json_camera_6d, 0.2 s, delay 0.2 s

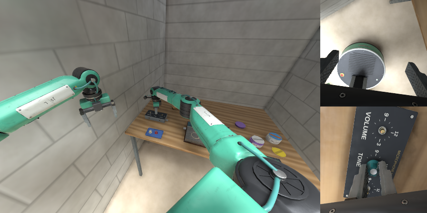R -36 48 968, -1 83 56, -8 -56 83, 18. L -281 62 525, 0 83 56, 83 -31 46, 110. Camera 656, 0 -83 -56
{"right": {"position": [-0.036, 0.048, 0.968], "rotation": [-0.997, 0.035, -0.069, -0.077, -0.559, 0.826], "gripper": 0.018}, "left": {"position": [-0.281, 0.062, 0.525], "rotation": [-0.561, -0.465, 0.685, 0.828, -0.314, 0.465], "gripper": 0.110}}

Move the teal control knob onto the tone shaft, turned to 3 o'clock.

{"right": {"position": [-0.037, 0.057, 0.974], "rotation": [-0.997, 0.036, -0.068, -0.077, -0.559, 0.825], "gripper": 0.000}, "left": {"position": [-0.282, 0.062, 0.525], "rotation": [-0.561, -0.466, 0.685, 0.828, -0.315, 0.464], "gripper": 0.110}}
